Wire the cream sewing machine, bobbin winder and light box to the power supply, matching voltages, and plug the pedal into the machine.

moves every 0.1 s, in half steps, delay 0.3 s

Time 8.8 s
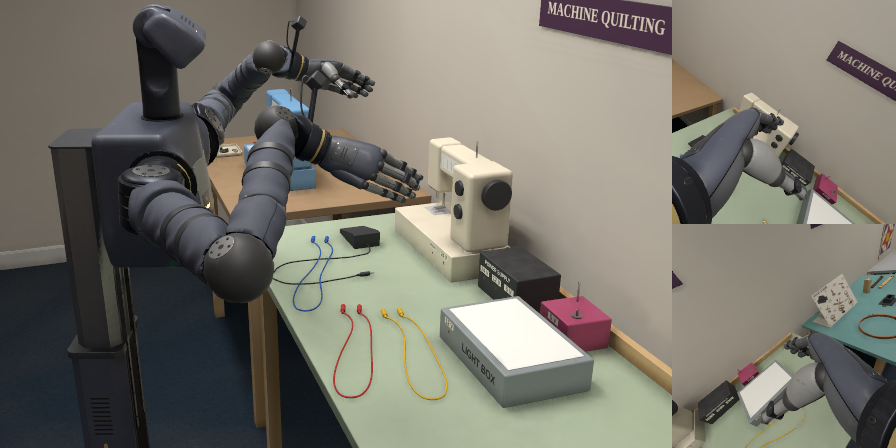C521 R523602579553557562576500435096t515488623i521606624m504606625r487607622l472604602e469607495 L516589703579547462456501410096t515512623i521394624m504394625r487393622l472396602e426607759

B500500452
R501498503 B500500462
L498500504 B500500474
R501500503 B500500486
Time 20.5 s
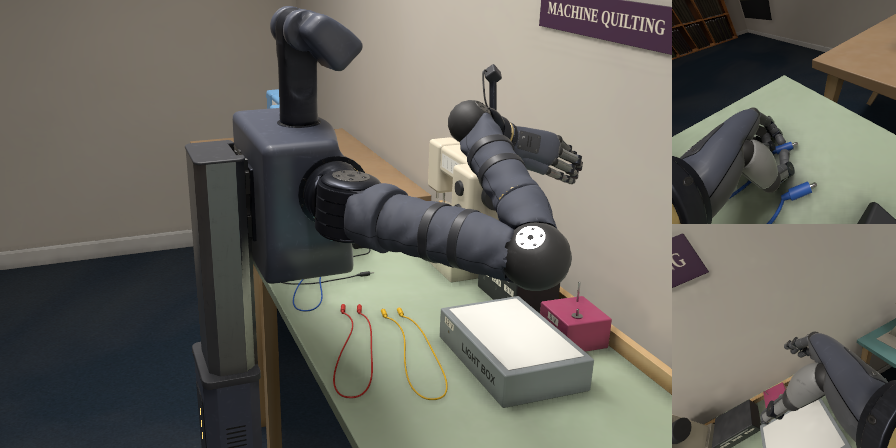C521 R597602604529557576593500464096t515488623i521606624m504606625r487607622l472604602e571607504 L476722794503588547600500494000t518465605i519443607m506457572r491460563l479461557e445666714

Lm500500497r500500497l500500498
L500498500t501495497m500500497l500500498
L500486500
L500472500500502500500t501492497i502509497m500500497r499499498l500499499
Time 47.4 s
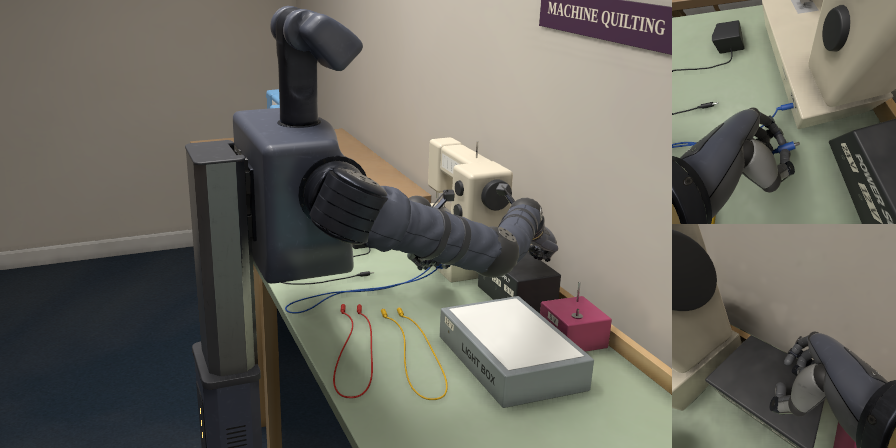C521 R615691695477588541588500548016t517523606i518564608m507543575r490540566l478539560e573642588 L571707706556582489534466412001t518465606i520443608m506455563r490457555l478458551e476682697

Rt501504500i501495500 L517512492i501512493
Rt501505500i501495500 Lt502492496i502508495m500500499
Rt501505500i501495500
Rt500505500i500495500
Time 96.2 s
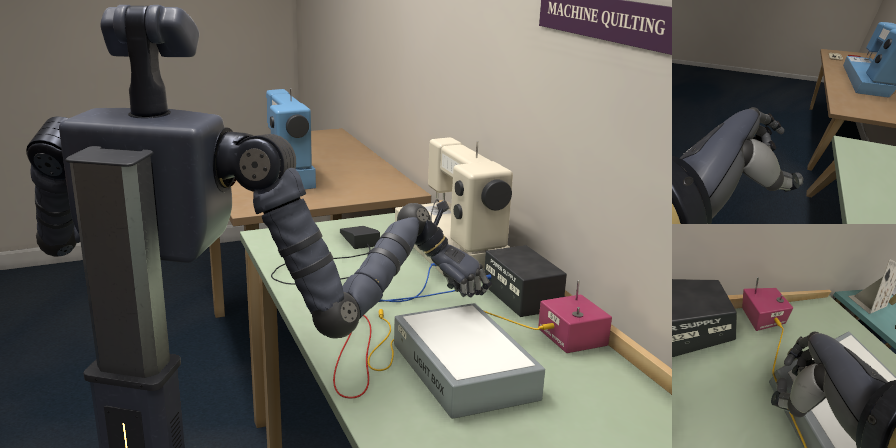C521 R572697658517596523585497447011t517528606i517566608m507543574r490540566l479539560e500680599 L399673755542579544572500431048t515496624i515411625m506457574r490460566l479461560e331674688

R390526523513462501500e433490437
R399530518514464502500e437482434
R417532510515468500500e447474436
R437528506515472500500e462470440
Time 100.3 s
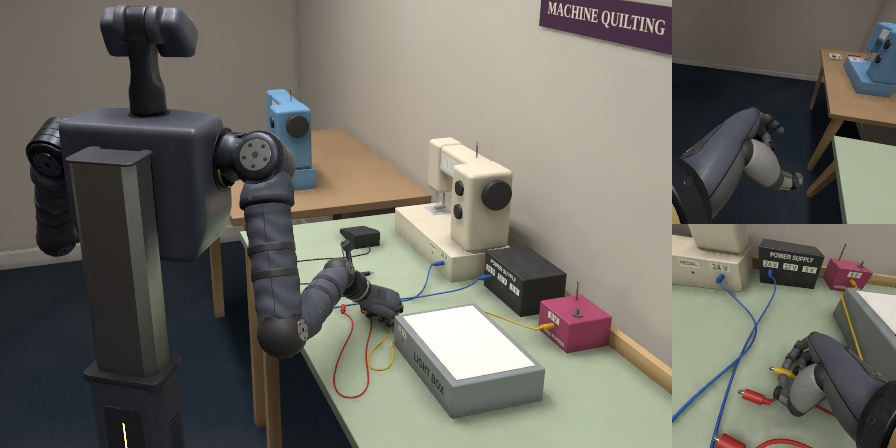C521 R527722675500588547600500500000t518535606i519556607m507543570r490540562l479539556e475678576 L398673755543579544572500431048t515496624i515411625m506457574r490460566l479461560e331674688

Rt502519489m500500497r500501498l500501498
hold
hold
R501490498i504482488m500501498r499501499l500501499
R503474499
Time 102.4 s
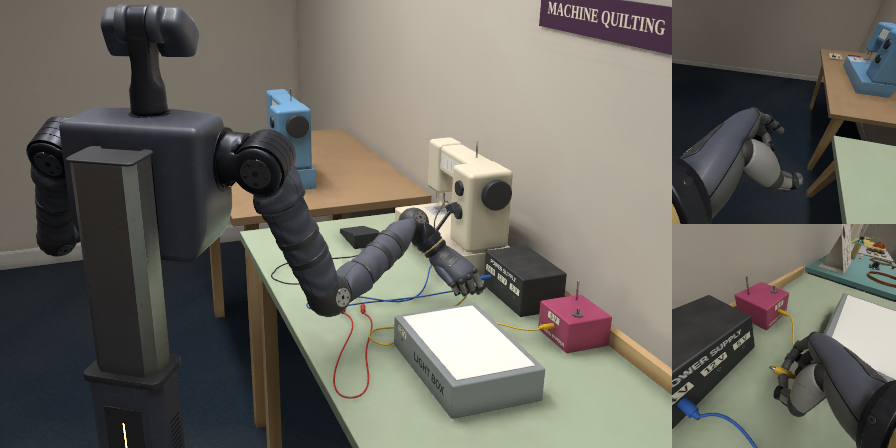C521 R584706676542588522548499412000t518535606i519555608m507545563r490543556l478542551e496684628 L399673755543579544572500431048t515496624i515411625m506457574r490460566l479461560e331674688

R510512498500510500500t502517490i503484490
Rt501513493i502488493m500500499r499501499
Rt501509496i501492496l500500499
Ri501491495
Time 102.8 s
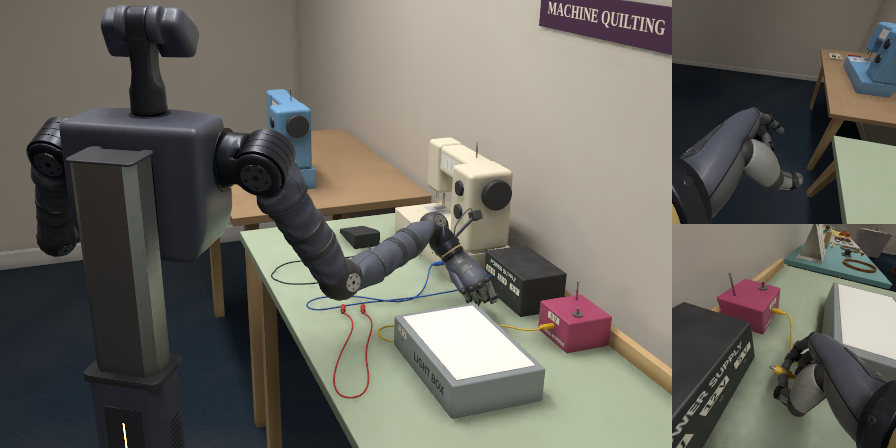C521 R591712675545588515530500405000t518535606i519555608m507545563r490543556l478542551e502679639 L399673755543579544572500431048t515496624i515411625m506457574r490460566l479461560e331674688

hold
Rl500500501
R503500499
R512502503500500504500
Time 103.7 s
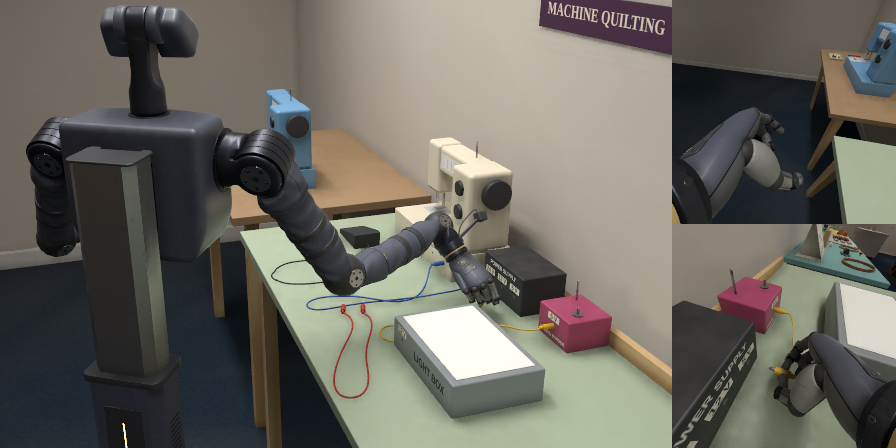C521 R594712676542590514530500405001t518535606i519556608m507545562r489544555l477542551e505677641 L398673755543579544572500431048t515496624i515411625m506457574r490460566l479461560e331674688

R514502504
R509500504
R507500503
R507498503
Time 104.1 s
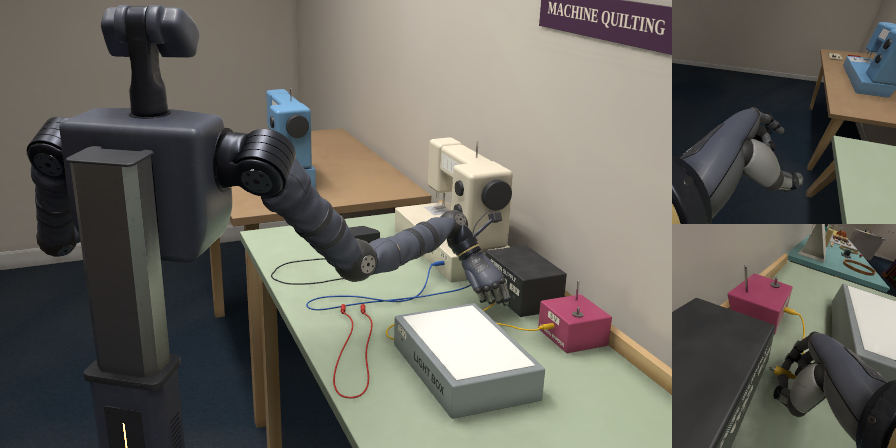C521 R600714678538592512529500404001t518535606i519556608m507545562r489544555l477542551e511671647 L399673755543579544572500431048t515496624i515411625m506457574r490460566l479461560e331674688

R508498501
R510500502
Rt502511494i502490494m500500501
Rt503513493i503488492
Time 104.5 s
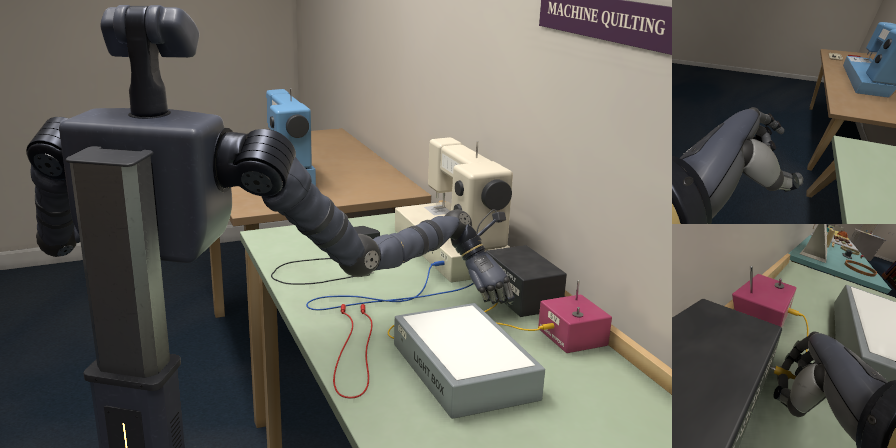C521 R602714679537592512529500404001t517535606i519556608m507545562r489544555l477542551e512669648 L398673755543579544572500431048t515496624i515411625m506457574r490460566l479461560e331674688

Rt503515492i503486491
Rt504517491i504485490
R506500502t504521487i504481486r500500501
R511500505500502500500t504524484i505478483
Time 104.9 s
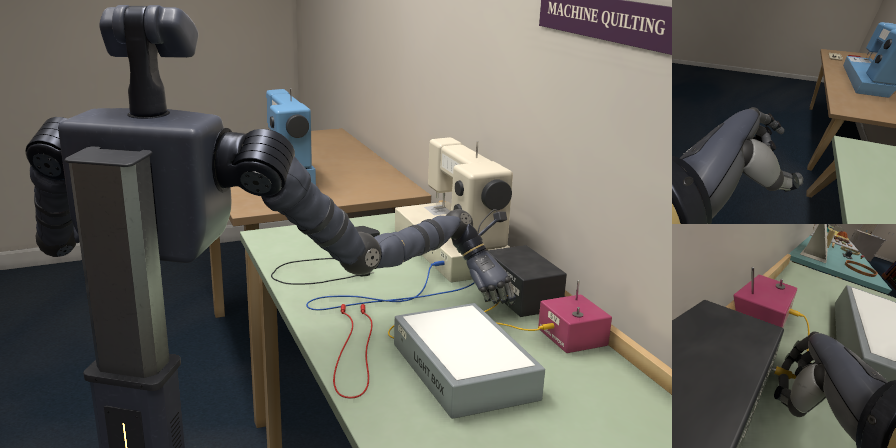C521 R602714679537592512529500404001t517535606i519556608m507545563r489544555l477542551e513669648 L398673755543579544572500431048t515496624i515411625m506457574r490460566l479461560e331674688

R515498506500504500500t505525484
R518498508500506500500
R519498510501506498500
R523496512501504498500
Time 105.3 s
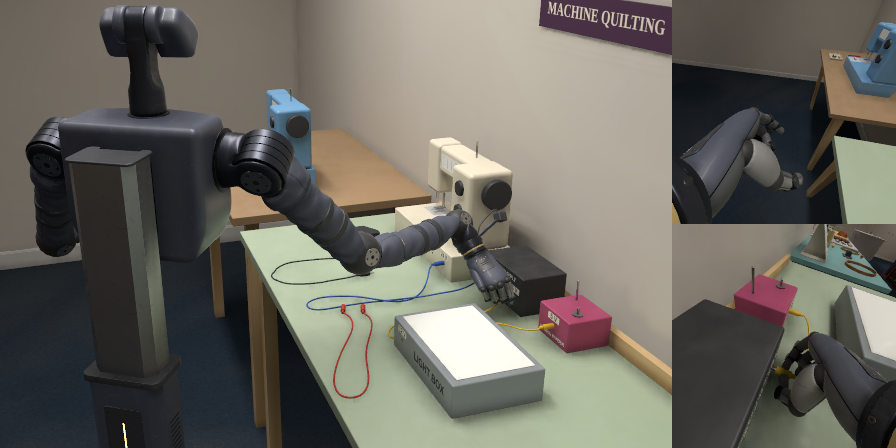C521 R602714679537592511529500404000t517535606i519556608m507545563r489543556l477542551e513668649 L398673755543579544572500431048t515496624i515411625m506457574r490460566l479461560e331674688

R526496511501504498500t505523484i505477482
R529496513501504498500
R525498513500504500500
R523498512
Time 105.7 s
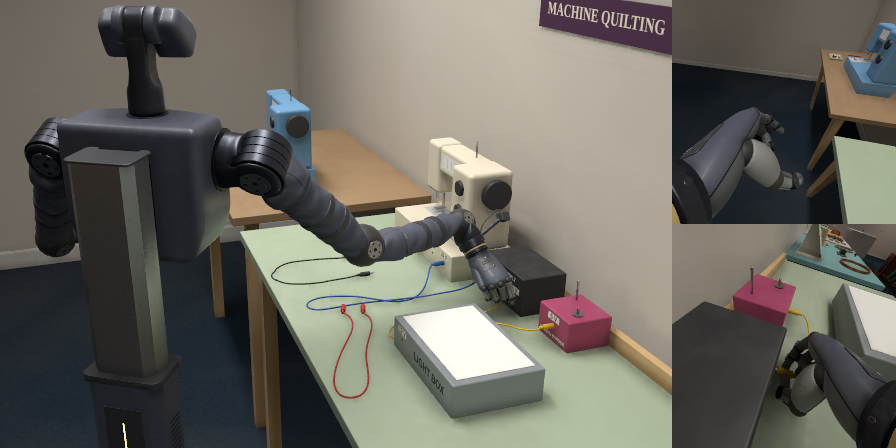C521 R603714680537592510524500403000t515536606i519556608m507545563r489544556l477542551e515665652 L398673755543579544572500431048t515496624i515411625m506457574r490460566l479461560e331674688

hold
hold
R515500506501494498500
R508500501501490498500
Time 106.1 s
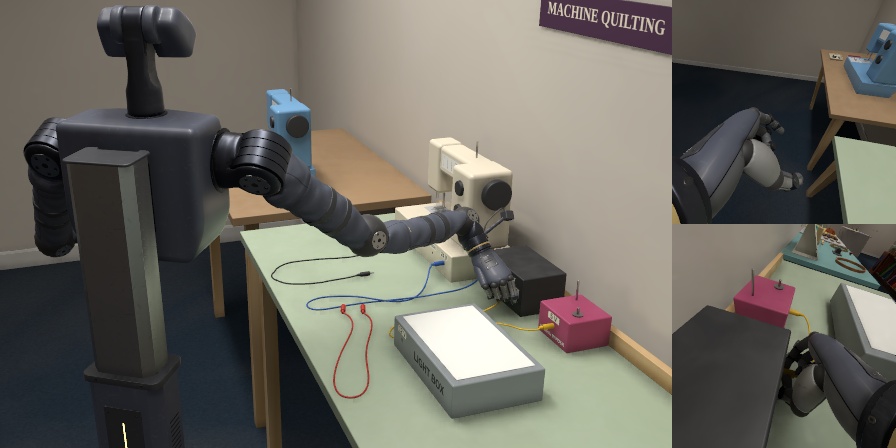C521 R605714680538592508521500402000t512537605i519557608m507545563r489544556l477542551e518661655 L398673755543579545572500431048t515496624i515411625m506457574r490460566l479461560e331674688

R503502499500488500500
R497502497500490500500
R497502497500494500500
hold
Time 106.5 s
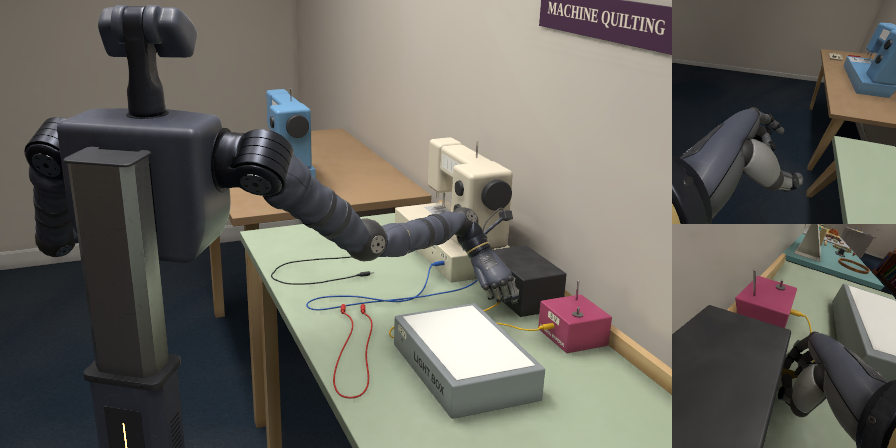C521 R605714680538592510525500403000t513537605i519557608m507545563r489544556l477542551e515665652 L398673755543579544572500431048t515496624i515411625m506457574r490460566l479461560e331674688

R500500500
hold
R502500501500498500500
R507500503
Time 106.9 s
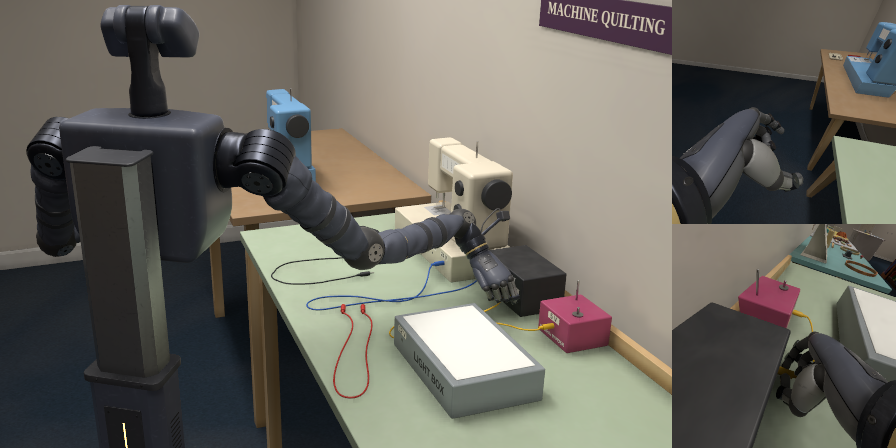C521 R604714680538592511528500404000t515537606i519556608m507545563r489544556l477542551e514666650 L398673756543579544572500431048t515496624i515411625m506457574r490460566l479461560e331674688

R513500505
R513498505
Rt504518489i504481487
R508500501t501506497i501493497
R503500499t501499500i501500500
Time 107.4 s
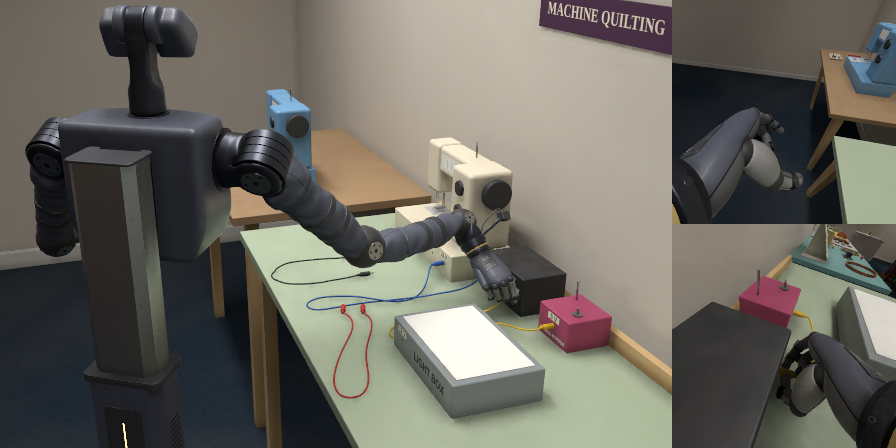C521 R604714680537592511529500404000t514537605i519556608m507545563r489544556l477542551e515665651 L398673755543579544572500431048t515496624i515411625m506457574r490460566l479461560e331674688

R501502498t501498500i500502500
Rt501497500i500503500
Rt500495501i499504499
R500498500t502492501i499508499m500499505r500498504l501498502
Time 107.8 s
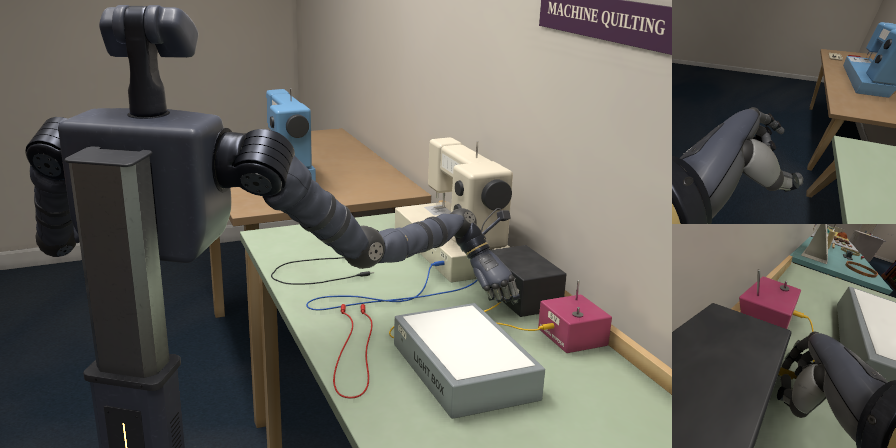C521 R605714680538592511529500404000t514536605i519557609m507545563r489544556l477542551e515666650 L398673755543579544572500431048t515496624i515411625m506457574r490460566l479461560e331674688

R498486499i499506499m500499506r500499504l500499503
R494474498t502498500m500500506r500499505l500499504
R492466499t502501500m499500506r500500502l501499503
R487462499500496500500m499499505r501498504l502498504
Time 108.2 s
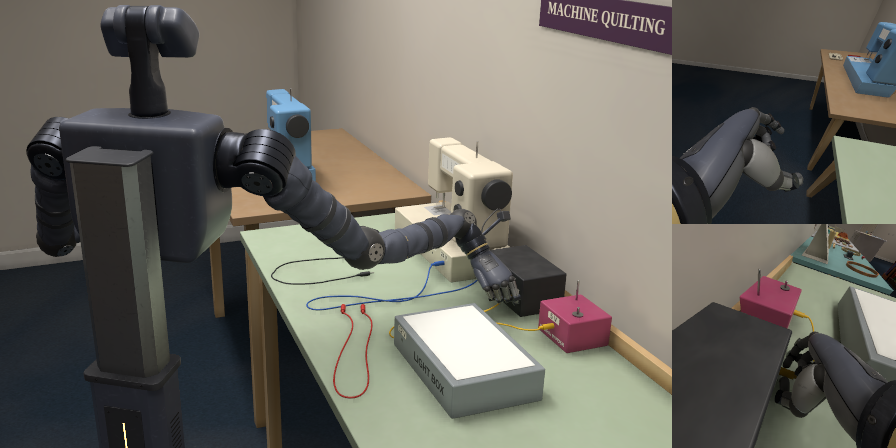C521 R605714680538592512529500404008t514530606i518562608m507545564r490543557l478541552e515666650 L399673755543579544572500431048t515496624i515411625m506457574r490460566l479461560e331674688

R475458498499484502500r501498504
R457458499499470502500m500500502l500500503
R427466497498460499500r500500502l500500502
R400476494496454498500e440560416
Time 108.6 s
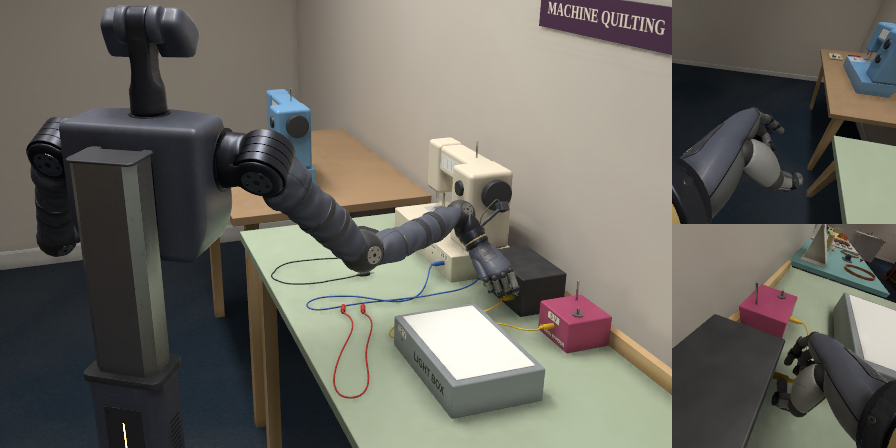C521 R603707680538592512530500405012t517528606i517566608m506544572r490542562l478539556e513668649 L399673755543579544572500431048t515496624i515411625m506457574r490460566l479461560e331674688

R386486493496454498500e436554410
R384494492497456497500e434544411
R382504491497458497500e431534412
R382510491497458497500e431524412
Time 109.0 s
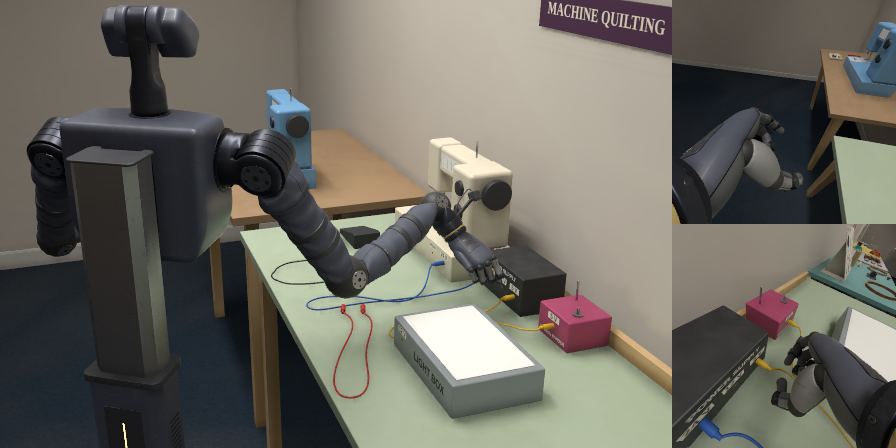C521 R588699679533592520555499417011t517529606i517566608m506544574r490540566l479539559e503679636 L399673755543579544572500431048t515496624i515411625m506457574r490460566l479461560e331674688

R384514492499460497500e434516409
R385516490502460496500e449502400
R387518489503460497500e468486386
R388524487504458500500e469476389
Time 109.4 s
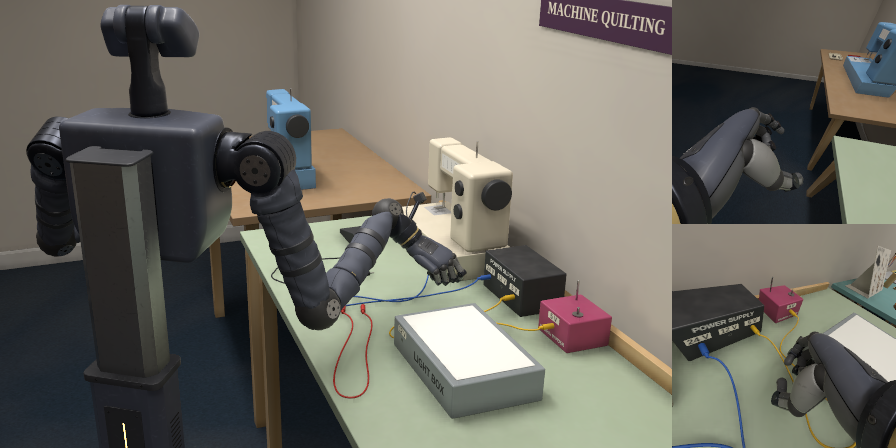C521 R562699678528592528579495439011t517529606i517566608m506544574r490540566l479539559e488687616 L399673755543579544572500431048t515496624i515411625m506457574r490460566l479461560e331674688

R396528488506460502500e464472400
R405530488506462502500e467468410
R424530489507466503500e477466421
R443530491508470506500e489466434
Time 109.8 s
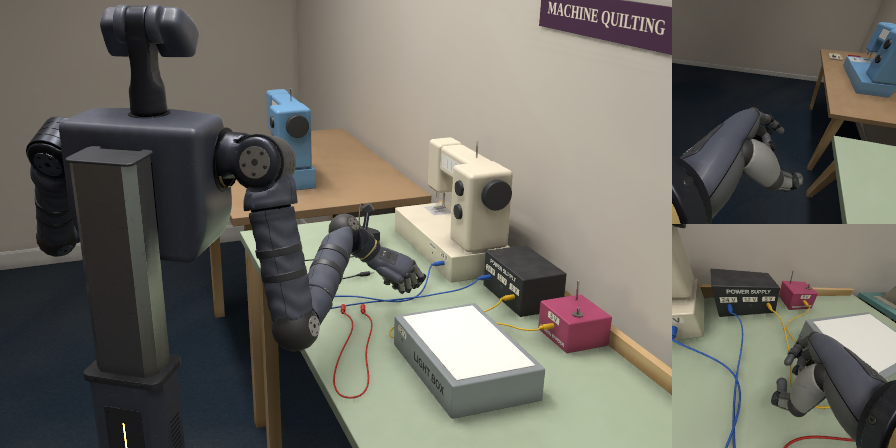C521 R537703676520591537594494465011t517529606i517566608m506544574r490540566l479539559e479685593 L399673755543579544572500431048t515496624i515411625m506457574r490460566l479461560e331674688

R460526492506476507500e499470452
R475520493504482506500
R486512496503490503500
hold
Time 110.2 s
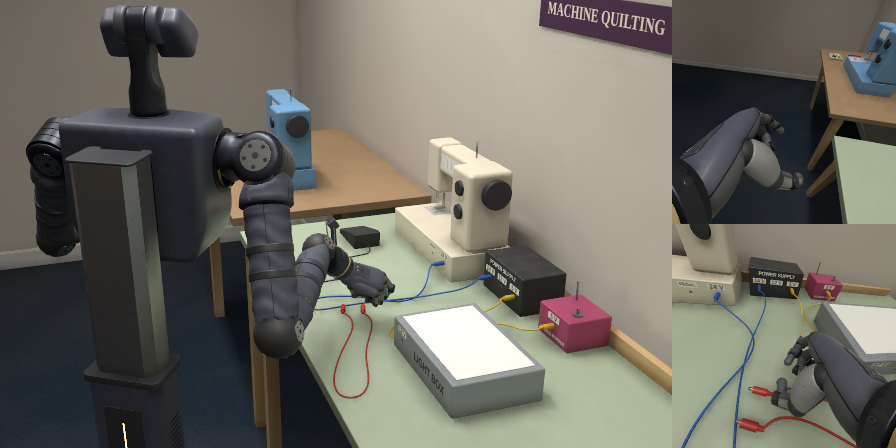C521 R519710674507589545599497490011t517529606i517566608m506544574r490540566l479539559e473678576 L398673755543579544572500431048t515496624i515411625m506457574r490460566l479461560e331674688

hold
hold
hold
hold
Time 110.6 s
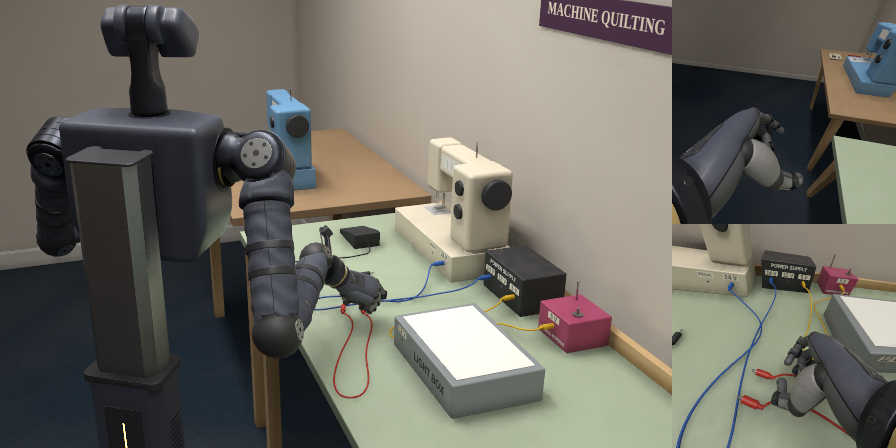C521 R515712673501588547600500499011t517529606i517566608m506544574r490540566l479539559e474675571 L398673755543579544572500431048t515496624i515411625m506457574r490460566l479461560e331674688

R501506513
R501514529
R501520538
R502524536
R501524522
R502524510e505504509
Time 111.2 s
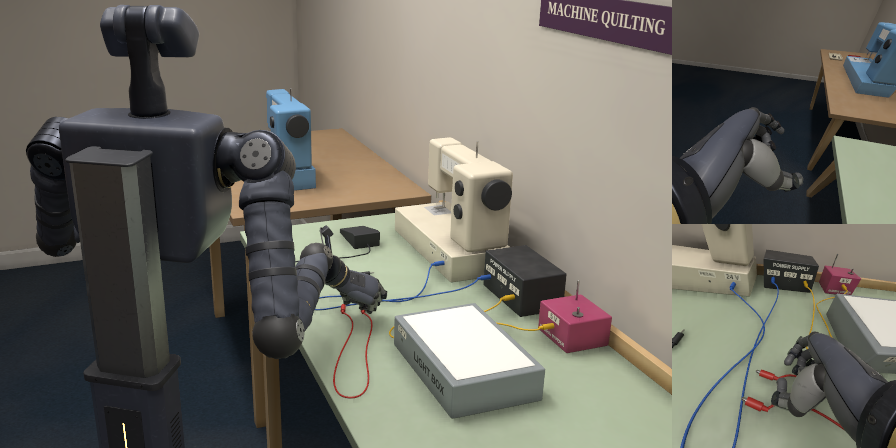C521 R515714676501588547600500499011t517529606i517566608m506544574r490540566l479539559e474677574 L398673755543579544572500431048t515496624i515411625m506457574r490460566l479461560e331674688

R504520502
R506518501
R506514501
R506510501
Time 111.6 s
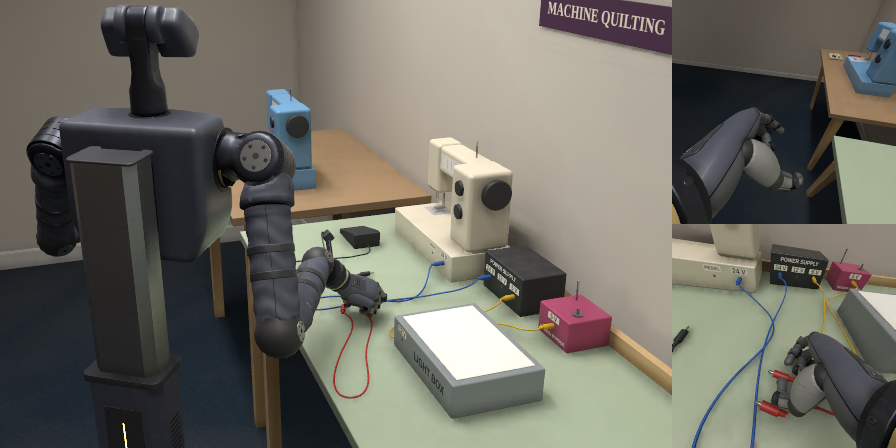C521 R516720682501588547600500499011t517529606i517566608m506544574r490540566l479539559e475680580 L398673755543579544572500431048t515496624i515411625m506457574r490460566l479461560e331674688

R504506502
hold
Ri500499500
Rt500504500i500496500
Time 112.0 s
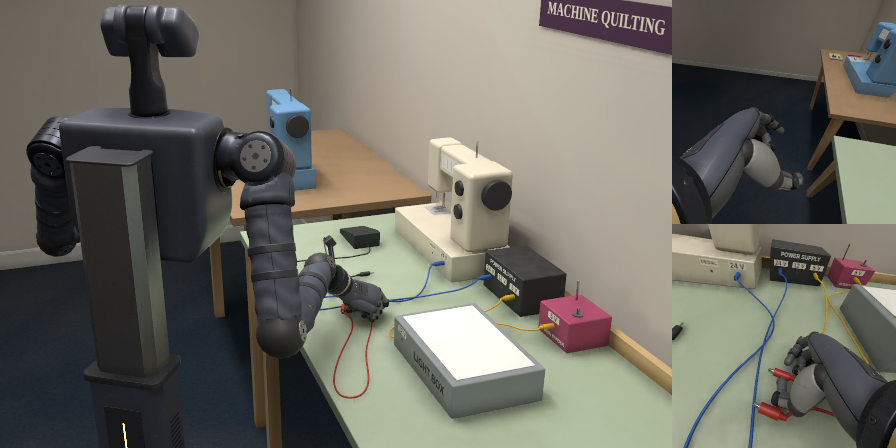C521 R517722682501588547600500499012t518528606i517566608m506544574r490540566l479539559e475680580 L398673755543579544572500431048t515496624i515411625m506457574r490460566l479461560e331674688

hold
Ri501495500
Rt499502500i500495500
Rt499502501
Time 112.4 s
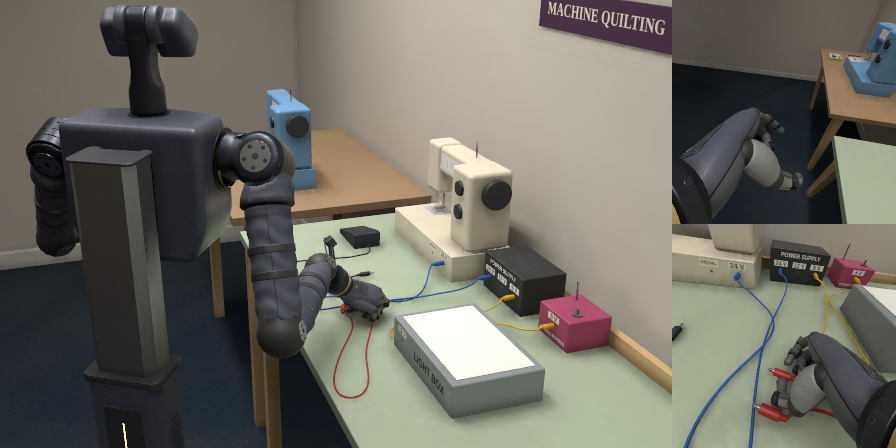C521 R517722682501588547600500499011t518529606i518565607m506544574r490540566l479539559e475680580 L398673755543579544572500431048t515496624i515411625m506457574r490460566l479461560e331674688

Ri500496501
Rt500503500i501496500
Ri500498500
Rt500505497i501494497m500500499r500500499l500501499
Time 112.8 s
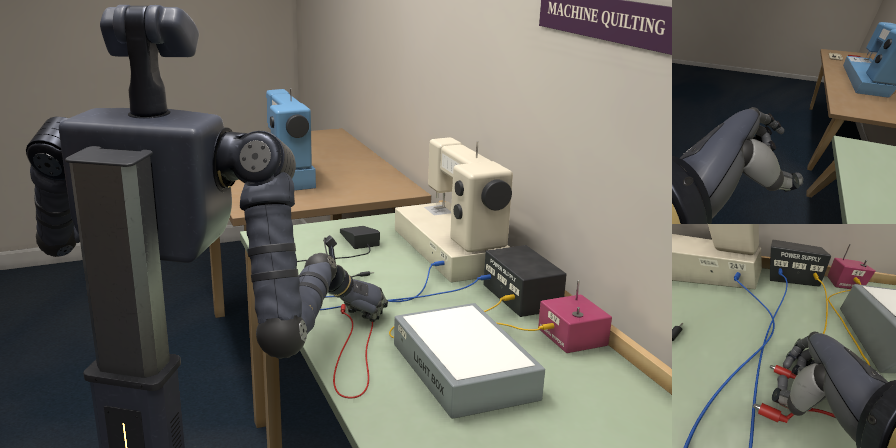C521 R517722682501588547600500499004t518533606i518559608m506544574r490540566l479539559e475680580 L398673755543579544572500431048t515496624i515411625m506457574r490460566l479461560e331674688

Rt501512493i502488492m500500497r500500497l500500498
Rt502517490i504483489l501500497
Rt502518490i504483489m500500497r500500497l501501497
Rm500500497r500500497l501501497
